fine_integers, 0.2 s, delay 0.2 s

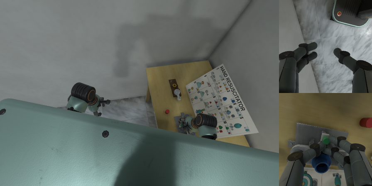R 302 -243 793, 6 12 -99, 81 57 12, 0, tips 0 -8 144, 12 13 147, -12 0 142. L 271 276 918, 0 0 -100, -99 -17 0, 34, tips 0 26 145, 12 -25 147, -12 -25 146. Base. Camera 110 12 1605, 41 8 -91, 20 -98 0
30174,-24332,79293,-14433,-27817,-2172,0,0,-754,14372,1151,1348,14656,-1151,-41,14228,27146,27648,91792,-24019,20192,-22,3438,0,2617,14524,1152,-2529,14695,-1151,-2533,14650,0,0,0

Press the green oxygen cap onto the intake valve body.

30066,-24323,77995,-14432,-27819,-2167,0,0,788,13589,1151,-535,13853,-1152,-621,13927,27047,27692,91812,-24019,20190,-16,3408,0,2644,14593,1152,-2540,14690,-1152,-2544,14644,-5,-4,-3
